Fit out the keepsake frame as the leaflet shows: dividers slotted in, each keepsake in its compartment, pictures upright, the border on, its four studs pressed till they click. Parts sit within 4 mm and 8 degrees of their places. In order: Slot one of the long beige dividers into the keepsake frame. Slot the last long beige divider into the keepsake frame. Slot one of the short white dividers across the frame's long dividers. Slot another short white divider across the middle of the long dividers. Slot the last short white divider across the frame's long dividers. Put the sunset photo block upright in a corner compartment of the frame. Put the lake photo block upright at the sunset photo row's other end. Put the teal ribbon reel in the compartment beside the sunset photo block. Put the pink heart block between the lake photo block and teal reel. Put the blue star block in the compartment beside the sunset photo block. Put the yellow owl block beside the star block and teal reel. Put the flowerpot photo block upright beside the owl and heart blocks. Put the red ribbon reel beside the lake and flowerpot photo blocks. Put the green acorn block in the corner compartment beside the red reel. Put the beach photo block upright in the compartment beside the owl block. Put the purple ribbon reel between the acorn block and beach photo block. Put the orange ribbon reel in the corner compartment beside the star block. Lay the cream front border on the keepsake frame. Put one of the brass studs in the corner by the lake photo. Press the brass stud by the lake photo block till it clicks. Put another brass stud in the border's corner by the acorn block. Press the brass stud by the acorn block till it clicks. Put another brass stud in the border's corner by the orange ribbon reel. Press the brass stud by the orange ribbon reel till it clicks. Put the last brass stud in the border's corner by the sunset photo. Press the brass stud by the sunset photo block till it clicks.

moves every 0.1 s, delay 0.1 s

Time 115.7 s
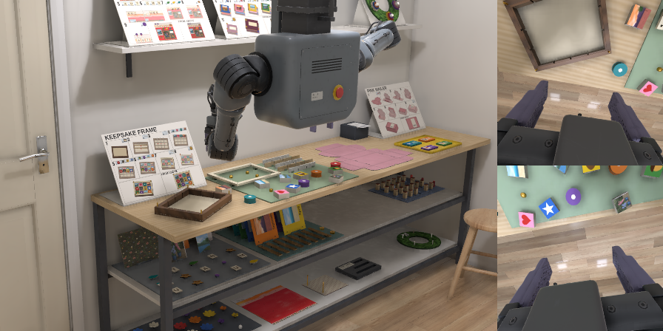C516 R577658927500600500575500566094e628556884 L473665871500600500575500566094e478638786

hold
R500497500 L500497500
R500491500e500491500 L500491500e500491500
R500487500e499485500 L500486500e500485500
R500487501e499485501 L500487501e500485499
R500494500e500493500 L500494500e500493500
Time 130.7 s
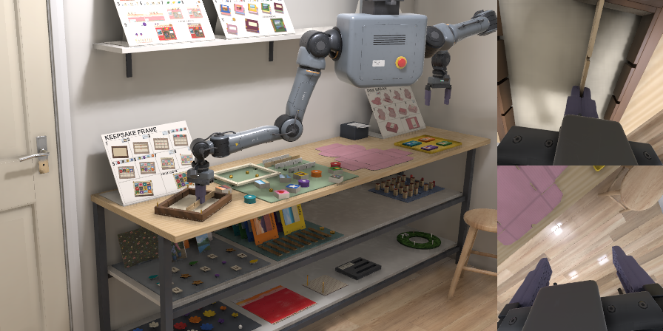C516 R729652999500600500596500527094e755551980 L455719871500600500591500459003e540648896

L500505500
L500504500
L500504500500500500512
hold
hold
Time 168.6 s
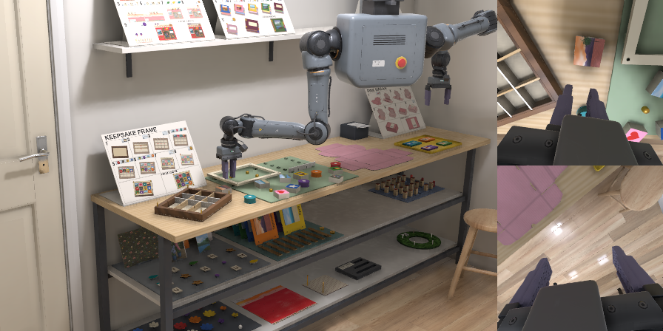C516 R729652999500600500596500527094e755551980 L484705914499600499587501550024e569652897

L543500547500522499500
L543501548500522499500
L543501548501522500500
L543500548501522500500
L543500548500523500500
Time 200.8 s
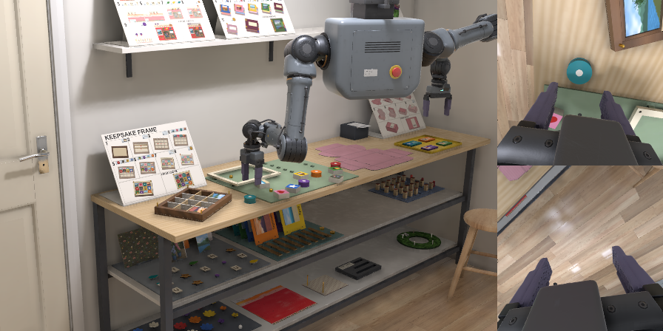C516 R710653976500600500596500527094e736551915 L504705893500600500434500575066e538650820

hold
hold
hold
hold
hold
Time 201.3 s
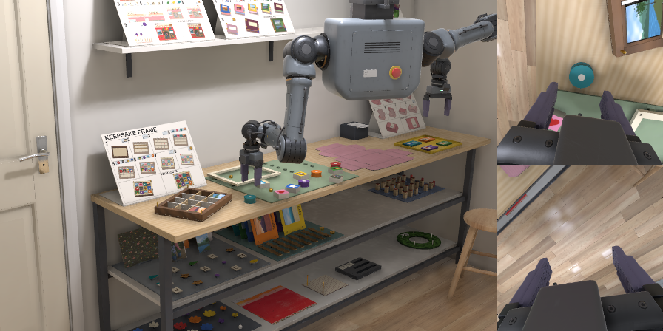C516 R710652975500600500596500527094e736551914 L504705893500600500434500575066e538650819

hold
L500504500
L499509500
L499515501
L499519501
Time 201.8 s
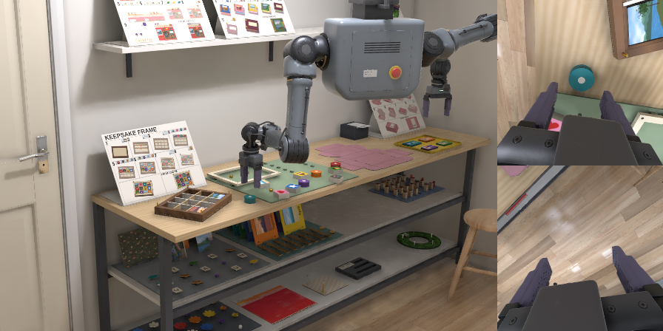C516 R710652975500600500596500527094e736551914 L504708893500600500434500575066e540650820

L499522501
L499523500
L500519500
L500515500500499501460
L499510500500499501460
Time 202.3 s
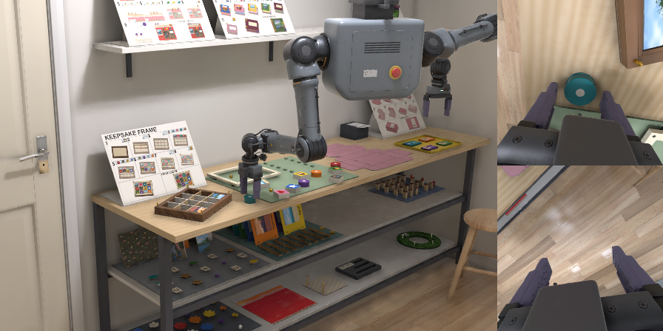C516 R710652975500600500596500527094e736551914 L503719893500600500434500575066e556651831

L500505500500500500460
L500501500500500500460
L500500500500500500460
L500500500500500500490
L500500500500500500490
L500500500500500500490
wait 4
L499492500
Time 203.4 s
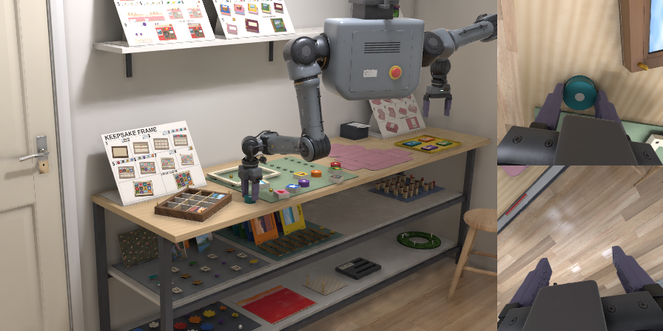C516 R710652975500600500596500527094e736551914 L503721893500600500434500575048e560651834

L499482500
L496471497
L492465494
L481472486500501500500
L469483478500502499500
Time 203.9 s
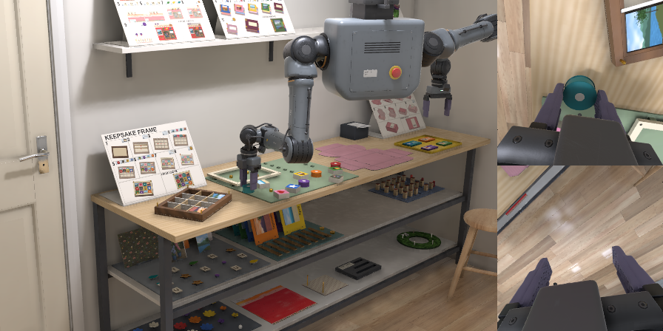C516 R709652975500600500596500527094e736551914 L499707890499600500434500575048e541650821

L459493470500503499500
L451498466500503500500
L448500464500503501500
L448500464499503501500
L452500465499503500500
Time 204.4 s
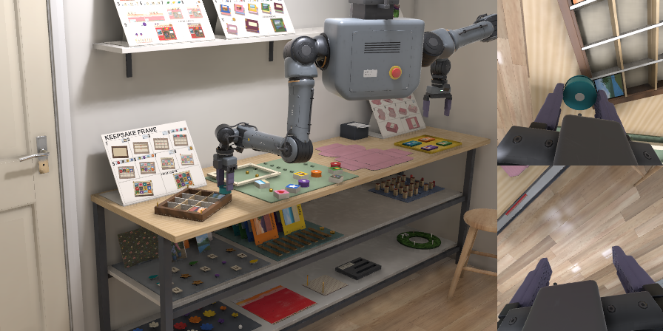C516 R710652975500600500596500527094e736551914 L473705872501600500438500579048e542651826

L457500469
L470502479500502501500
L482504488
L492506495
L497507499
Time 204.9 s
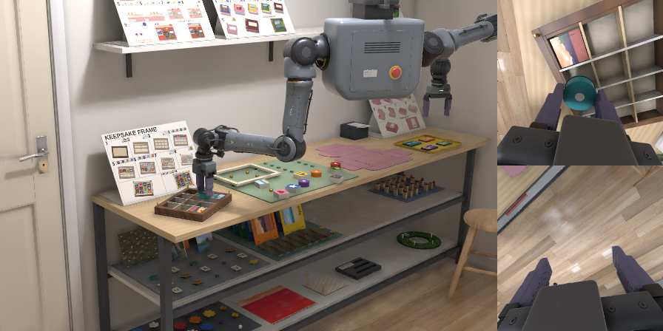C516 R710652975500600500596500527094e736551914 L459707862500600500441500581048e537652833

L500505500
hold
L500500500
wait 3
L500500501
hold
hold
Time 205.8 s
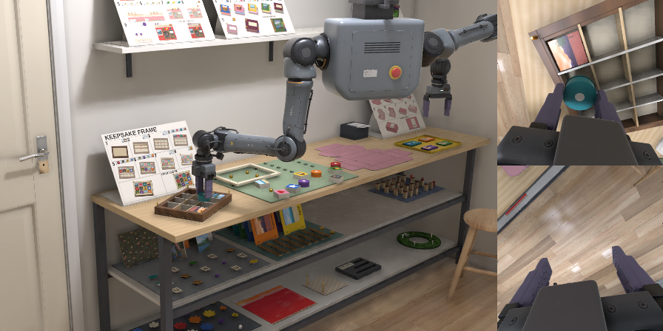C516 R710652975500600500596500527094e736551914 L459708862500600500441500581048e538652835

hold
L500504500
L500508500
L501510500
L500510500
L500509500
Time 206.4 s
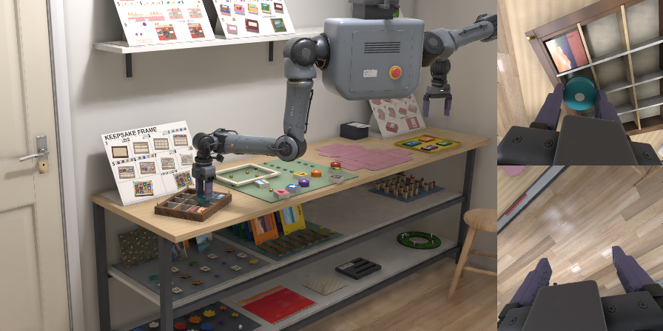C516 R710652975500600500596500527094e736551914 L459711862500600500441500581048e539652838

L500509500
L500509500
L500508500500500500510
L500506500
L500503500
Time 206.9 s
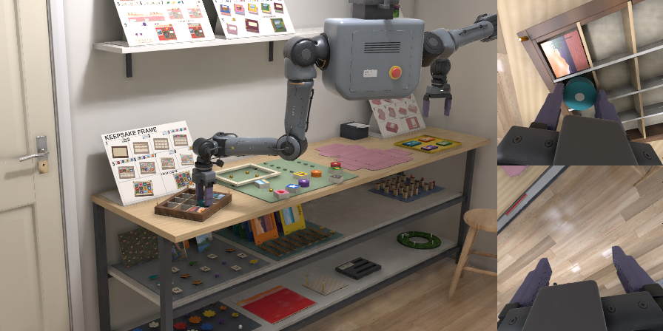C516 R710652975500600500596500527094e736551914 L459716862500600500441500581048e540652843

L500501500
hold
hold
L500492500
L500483500500501500507
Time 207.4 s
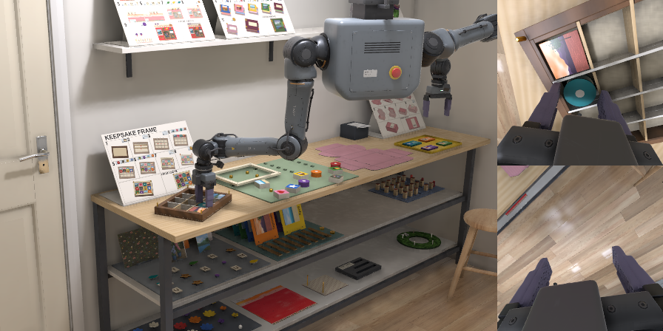C516 R710652975500600500596500527094e736551914 L459716862500600500441500581058e540652842

L503475501500503500500
L510473505500506500500
L523482513500514499500
L534493519501523499500e514499481
L543499524501528499500e521498483
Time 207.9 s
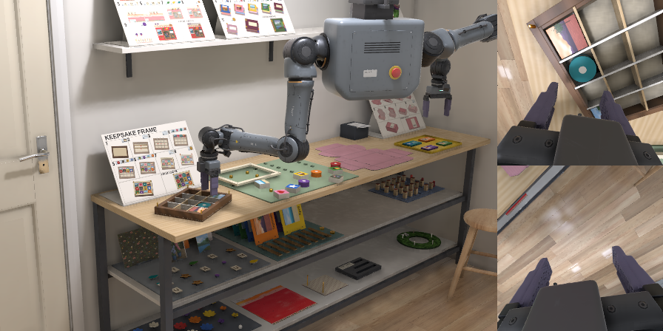C516 R709653975500600500596500527094e736551914 L466706866500600500455500589065e540652830

L547500527500531500500
L549500528500533500500
L549500528500533500500
L549500528500533500500
L549500528501533500500
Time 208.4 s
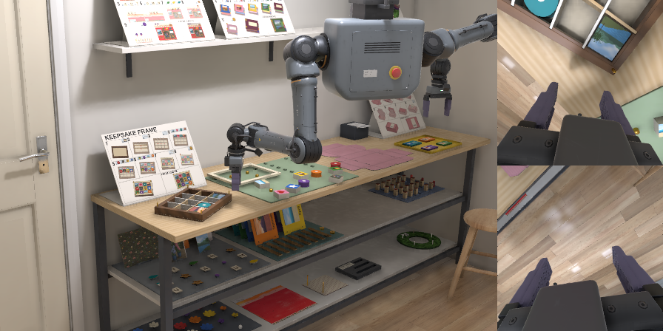C516 R710652975500600500596500527094e736551914 L492705880500600499514501599065e550650819

L549500528501533499500
L548500528500533499500
L548499528500533500500
L548500528501532500500
L545501526501530499500
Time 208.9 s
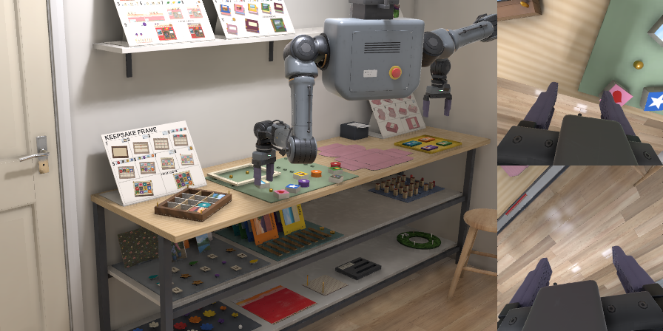C516 R709652975500600500596500527094e736551914 L519705895499600499570501571065e546648812

L540503524500527499500
L528510518500520500500
L516515511501512500500
L507515505501505499500
L502512502
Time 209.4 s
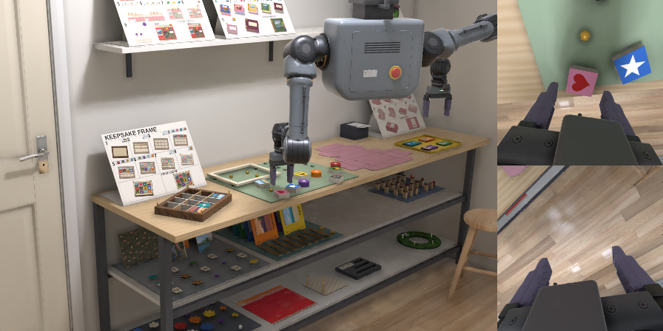C516 R710652975500600500596500527094e736551914 L536711905500600500592500540065e544650817

L500506500500500500500
hold
L499500500
hold
hold
L499504500
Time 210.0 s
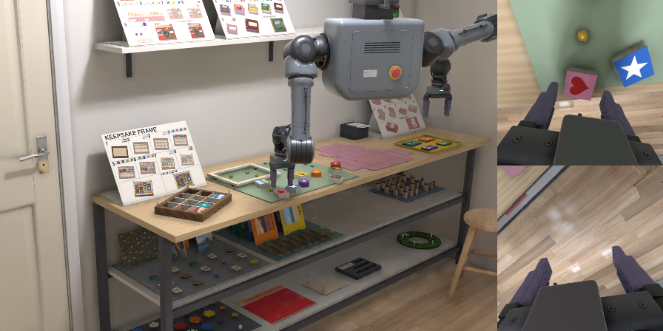C516 R710652975500600500596500527094e736551914 L536713905500600500592500540065e545650817

L499510500
L500514500
L500515500500500500460
L500511500500500500460
L500506500500500500460
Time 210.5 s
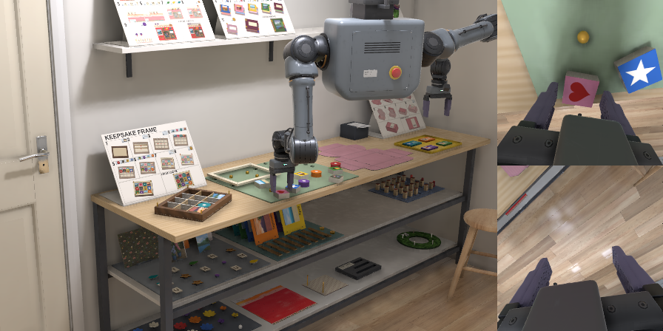C516 R710652975500600500596500527094e736551914 L536719905500600500592500540065e550650818

hold
L500500500500500500460
L500500500500500500490
L499500500500500500490
L500500500500500500490
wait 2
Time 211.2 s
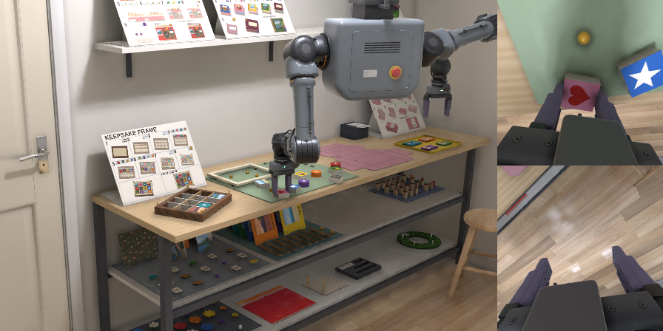C516 R710652975500600500596500527094e736551914 L536720905500600500592500540049e550650819

hold
hold
L500491500
L499481500
L497472499500498500500
L494467497500494500500
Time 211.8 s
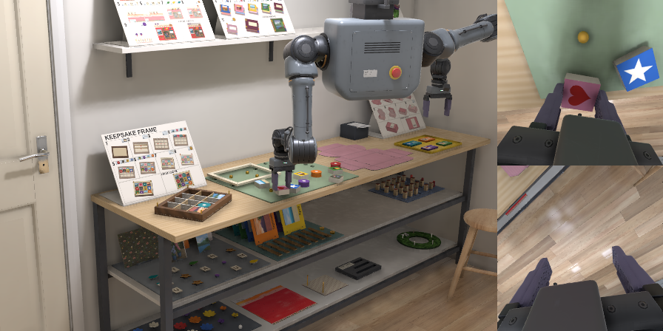C516 R710652975500600500596500527094e736551914 L535714905500600500592500540049e548650818

L486476494500487500500
L478489491499480500500
L472497488499473500500
L466499486500468500500
L463500484500466500500e504500500
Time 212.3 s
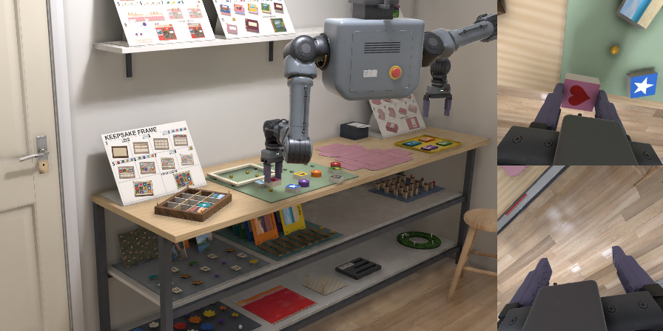C516 R710652975500600500596500527094e736551914 L524705900500600500571500570049e543649815

L464500484500466500500
L463500485500467501500
L463500485499467501500
L464500485499466500500
L463500485500466500500
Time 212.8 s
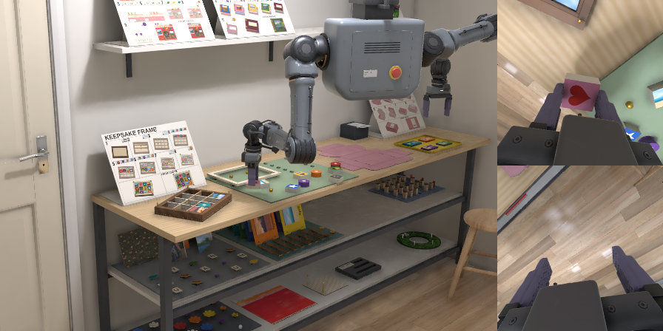C516 R710652975500600500596500527094e736551914 L504705892500600500514500599049e546650817

L464501484500467501500
L464500485499467501500
L463500485499466500500
L463499485500466500500
L464500484500467500500
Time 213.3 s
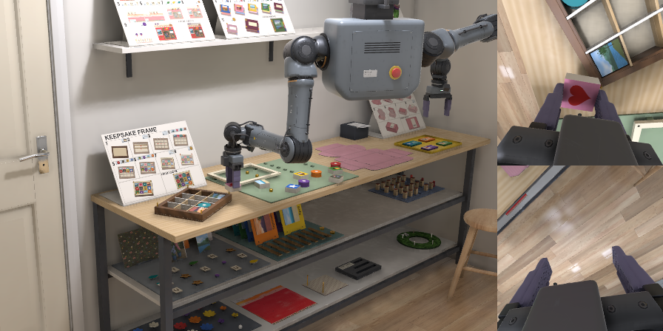C516 R709652975500600500596500527094e736551914 L484705883501600500451500587049e542651823

L465500484500468501500
L466500486500469501500
L470500488500473500500
L479501492499481500500e491500510
L489503495499489500500e498500508
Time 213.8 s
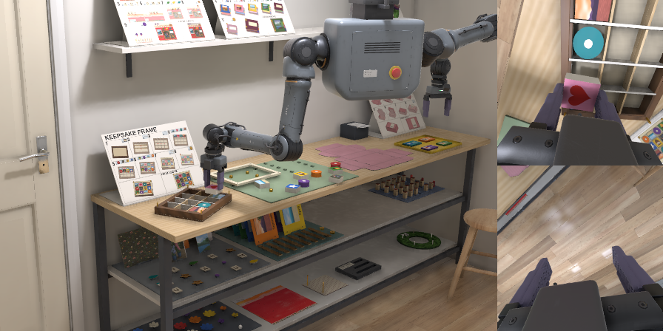C516 R709652975500600500596500527094e736551914 L465706876500600500410500544049e534651832

L496507497500495500500e503501509
L499509499e505502510
L500506500
hold
hold
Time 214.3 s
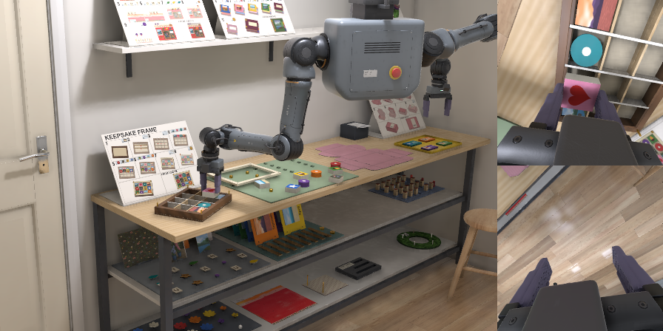C516 R710652975500600500596500527094e736551914 L464709875500600500408500540049e535652836

hold
L500504500
L500508500
L501509500
L500509500
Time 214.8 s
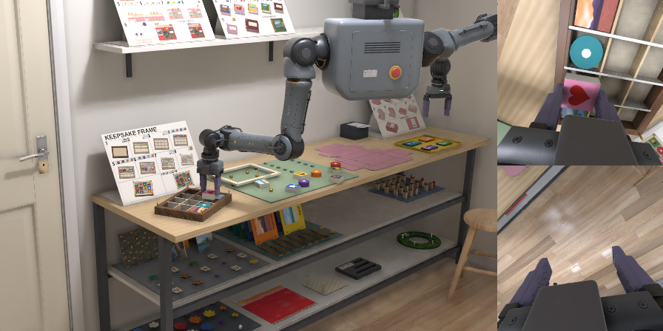C516 R710652975500600500596500527094e736551914 L464711875500600500409500540049e537652839

L500509500
L500509501
L500508500
L500508500500500501510
L500506500
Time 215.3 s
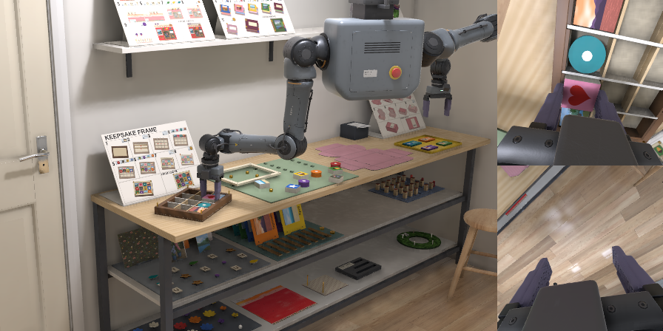C516 R709652975500600500596500527094e736551914 L464716875500600500409500540049e540652845

L501504500
hold
hold
hold
L499492500
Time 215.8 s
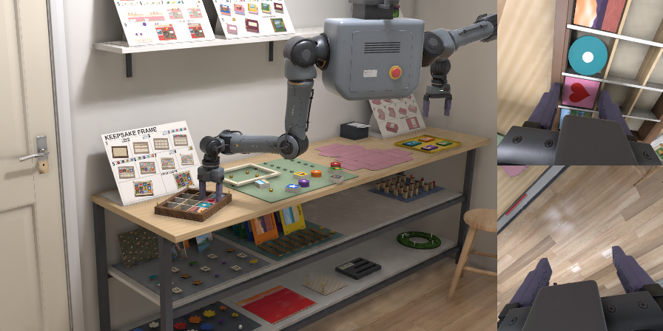C516 R710652975500600500596500527094e736551914 L464717875500600500409500540059e541652846

L500483500500500500507
L503475502500502500500
L511473506500506499500
L525482514500513499500
L538492522500520499500
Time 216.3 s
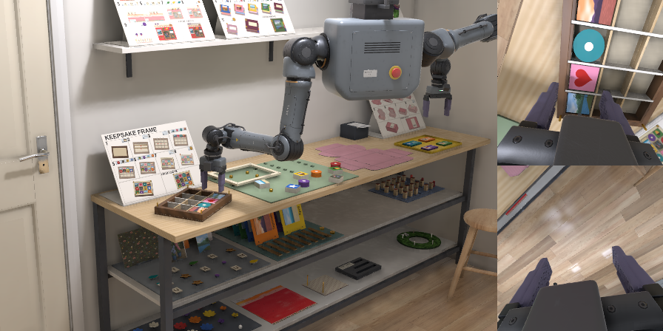C516 R709653975500600500596500527094e736551914 L469706878499600500413500550066e535651830

L548498528500526499500
L552500530500529500500
L554500531500530500500
L554500532500530500500
L553500532501530499500
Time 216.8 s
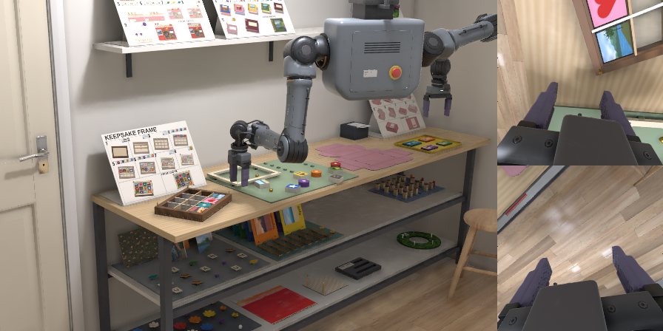C516 R710652975500600500596500527094e736551914 L498705894499600499451500587066e539651822

L553500532501530499500
L554500532500529500500
L554499533500529500500
L553499533501530499500
L553500532501530499500
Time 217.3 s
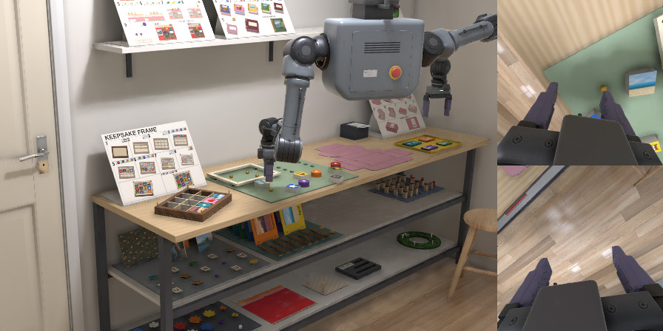C516 R709652975500600500596500527094e736551914 L528705911499600499506501600066e535651827

L550501530500528499500
L544503528500525500500
L532509521501518500500
L519515512501511499500
L508515505
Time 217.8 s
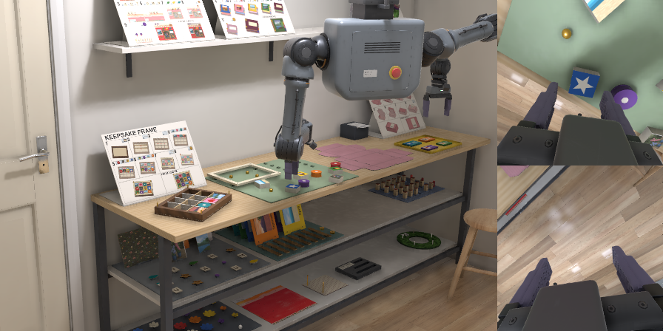C516 R710652975500600500596500527094e736551914 L548708923499600500543501590066e538652836

L502511502
L500506500500500500500
hold
hold
hold
L499504500
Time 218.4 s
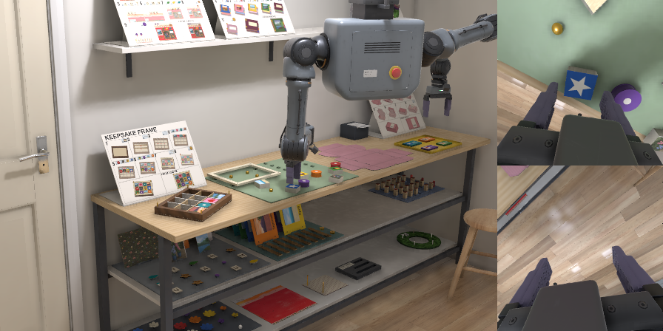C516 R710652975500600500596500527094e736551914 L549713924500600500545500589066e542652837

L499510500
L500514501
L500515501501500500460
L499511500501500500460
L500506499500500500460
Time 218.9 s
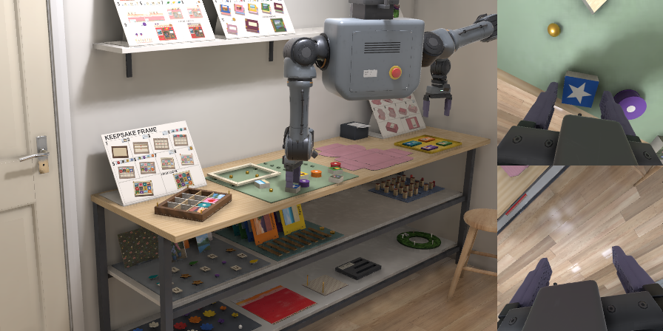C516 R710652975500600500596500527094e736551914 L549719924500600500545500589066e548652837

hold
hold
L500500500500500500460
L500500500500500500490
L500500500500500500490
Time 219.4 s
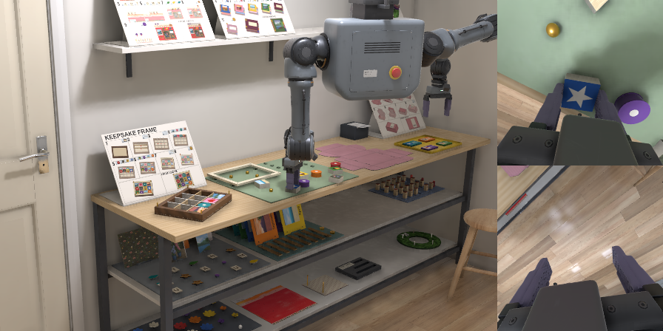C516 R710652975500600500596500527094e736551914 L549720924500600500545500589049e548652837

L500500500500500500490
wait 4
L500492500
L499482500
L495471498500501500500
L491467494500504500500
L478476486500509500500
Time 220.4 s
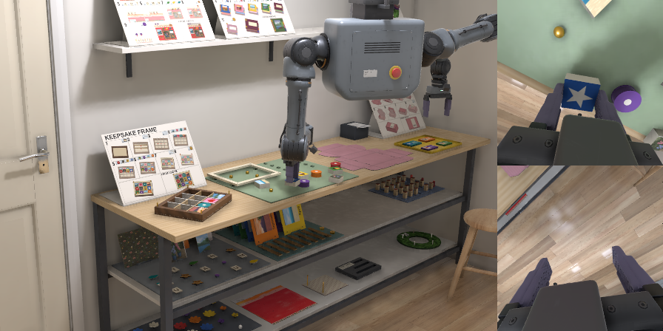C516 R710652975500600500596500527094e736551914 L547708923500600501547500588049e539652835

L465489477499514500500
L454497470499518500500
L447500466500521500500
L445500465500522500500e519496476
L445500465500522501500
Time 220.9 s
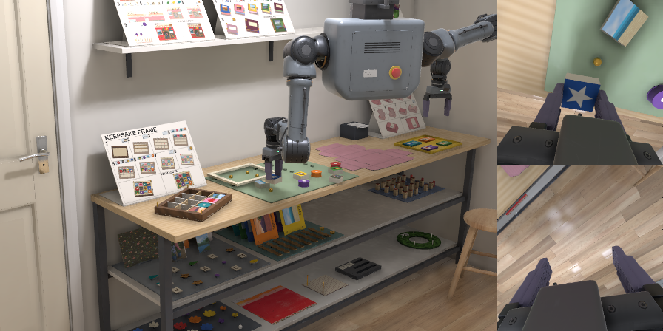C516 R710652975500600500596500527094e736551914 L522705906501600500575499566049e545651821

L444500466500522501500
L444501465500522501500
L444500465500522501500
L444500465499522501500
L445500466499522501500
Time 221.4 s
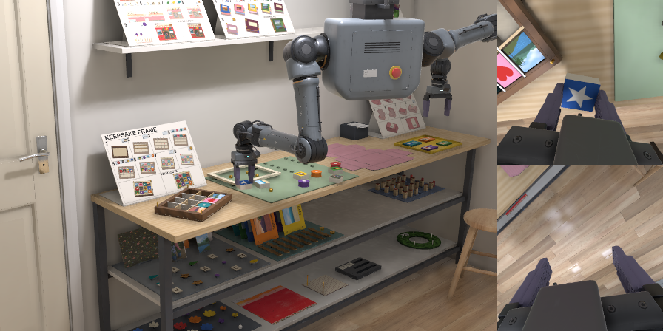C516 R710652975500600500596500527094e736551914 L494705889501600501594499534049e555650823

L444500466500522501500
L444501466500522501500
L445500466500522500500
L444500465500522500500
L444500466500521501500
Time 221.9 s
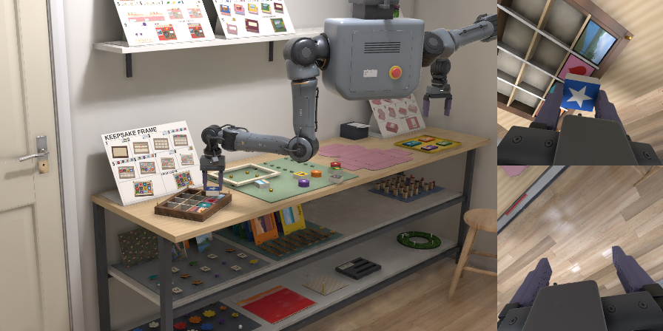C516 R710652975500600500596500527094e736551914 L461705867501600500599499488049e546652839

L448500469500520501500
L455500473500518501500
L468501481500513501500
L481502489500507500500
L492506496500503500500
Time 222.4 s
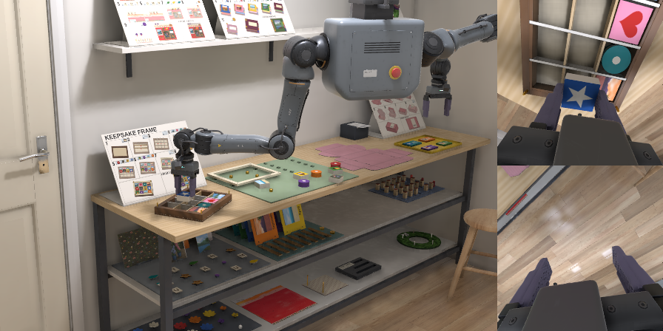C516 R709652975500600500596500527094e736551914 L440706855500600500592500461049e531651842

L498508499
L501506500
hold
hold
hold
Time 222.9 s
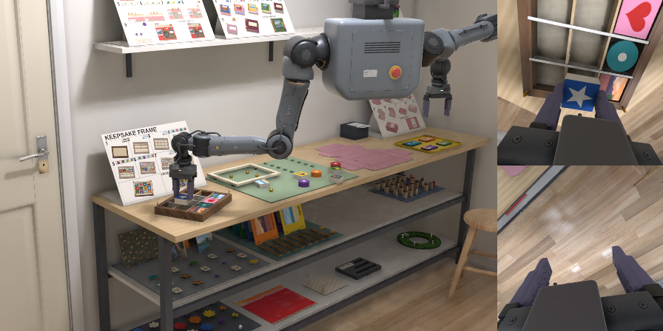C516 R710652975500600500596500527094e736551914 L439708854500600500592500460049e529651842

L500504500
L500508501
L500509501
L500509500
L500510500
